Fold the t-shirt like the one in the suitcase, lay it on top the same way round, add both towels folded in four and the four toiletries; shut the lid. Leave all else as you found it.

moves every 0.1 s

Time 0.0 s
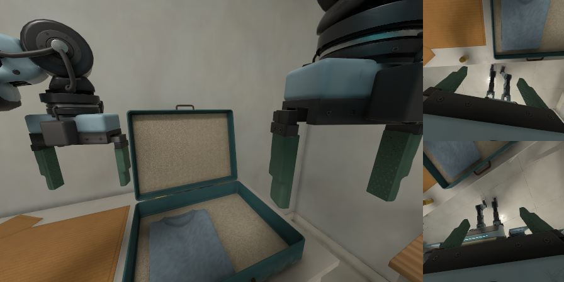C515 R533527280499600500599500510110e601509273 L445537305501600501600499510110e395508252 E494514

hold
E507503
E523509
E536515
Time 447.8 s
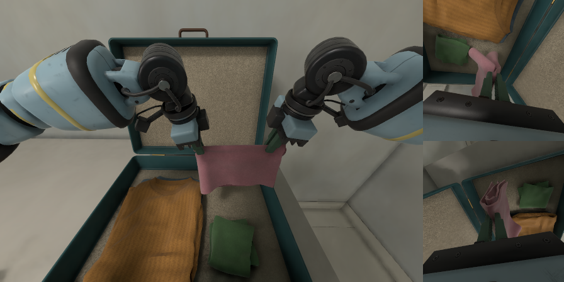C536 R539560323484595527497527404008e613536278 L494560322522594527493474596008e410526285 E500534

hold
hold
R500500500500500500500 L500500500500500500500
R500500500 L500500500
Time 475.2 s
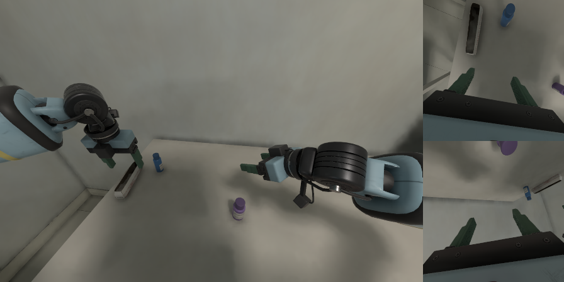C536 R532577328453557568418500443081e628564263 L433580327500599515600500500081e378538266 E500534

B503527501
B503527502
B503526502
B502525501
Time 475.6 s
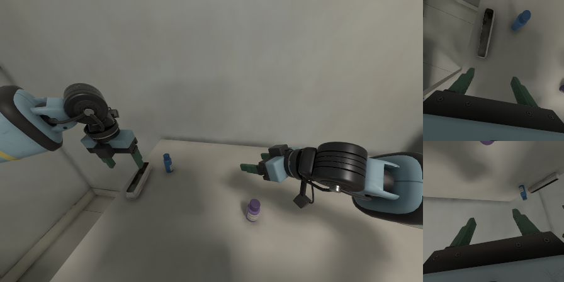C536 R532577328453557568418500443081e628564263 L433580327500599515600500500081e378538266 E500534

B502524501
B502523501
B503521501
B503521501
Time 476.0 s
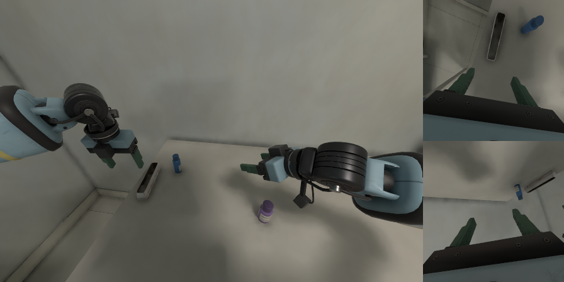C536 R532577328453557568418500443081e628564263 L433580327500599515600500500081e378538266 E500534

B502520501
B502519501
B502518501
B502517501
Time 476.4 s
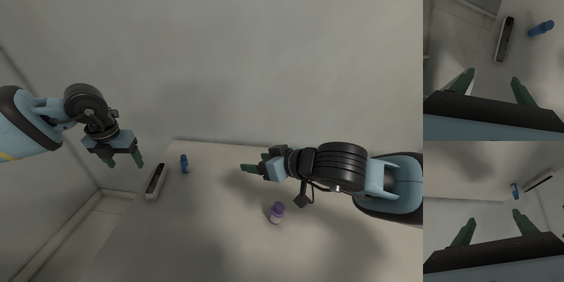C536 R532577328453557568418500443081e628564263 L433580327500599515600500500081e378538266 E500534

B502516501
B502515501
B501514501
B501513501
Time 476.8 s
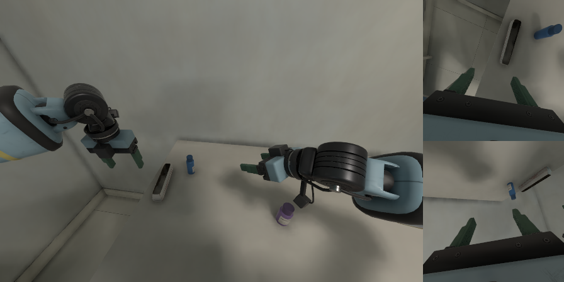C536 R532577328453557568418500443081e628564263 L433580327500599515600500500081e378538266 E500534

B501512501
B501511500
B501510500
B501509500
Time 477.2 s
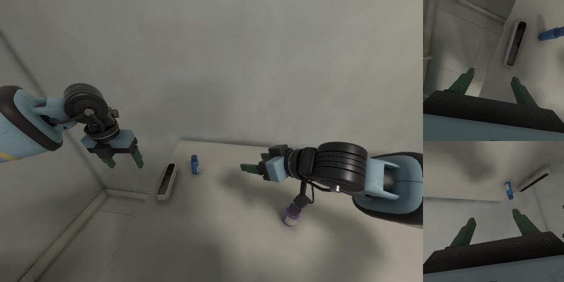C536 R532577328453557568418500443081e628564263 L433580327500599515600500500081e378538266 E500534

B501507501
B501506501
B501506500
B501505500
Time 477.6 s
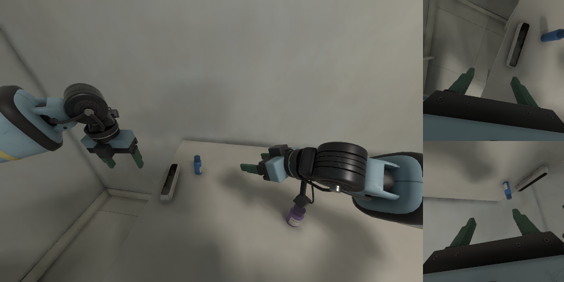C536 R532577328453557568418500443081e628564263 L433580327500599515600500500081e378538266 E500534

B500503500
B500502500
hold
hold
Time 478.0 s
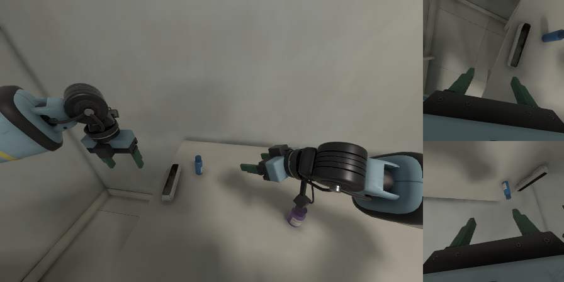C536 R532577328453557568418500443081e628564263 L433580327500599515600500500081e378538266 E500534

R499500500500500500497 L501501501
R494500500 L505504503
R488500500 L509507507499500500497
R482501501501500500500 L515512512498500500500
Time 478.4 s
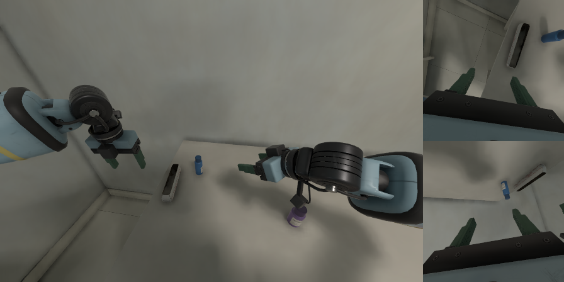C536 R530577328453557568418500443081e626565265 L435582329500599514600500500078e380539268 E500534

R478502501 L519516515498501500500
R477504502501500501500 L520518515498501500500
R478505503501499501496 L518517514498500500500
R479506504501499501500 L517517513498500500500
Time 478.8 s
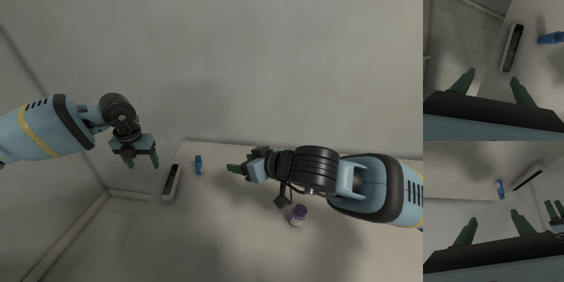C536 R520578329452555568418500443074e618568271 L443589335500599510600500500078e388541275 E500534

R481506505 L516518512498501500497
R482507506501500501500e486505510 L515518512498501500500
R483508506502500501497 L514518511498501500500
R484508506 L512517510498500500500
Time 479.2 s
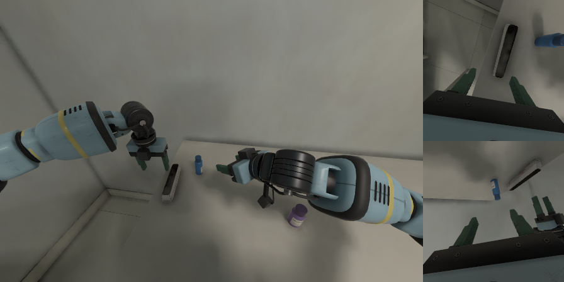C536 R512581331451554569418500442071e612571275 L450596340500600507600500499075e396545281 E500534

R485509506501499500500 L511517509498500500500
R486510507501498501500 L509518509498501500500
R488511509502497501496 L508517508498501500497
R491514513502497501500 L508517508498500500500
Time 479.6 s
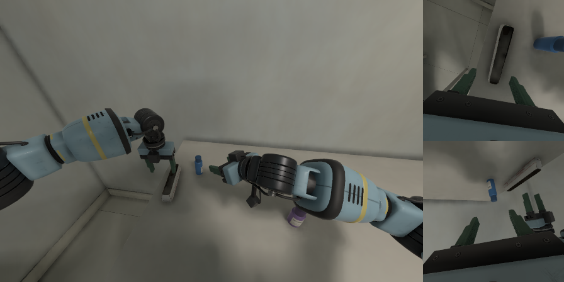C536 R506585334449552569420500440067e607574277 L454604344500600503600500498072e402548284 E500534

R493518516502496502500 L507517507498500500500
R495520519502495502500 L505518506498500500500
R496520519502495502500 L504519504498500500500
R495520518502495502500e497505499 L502520503
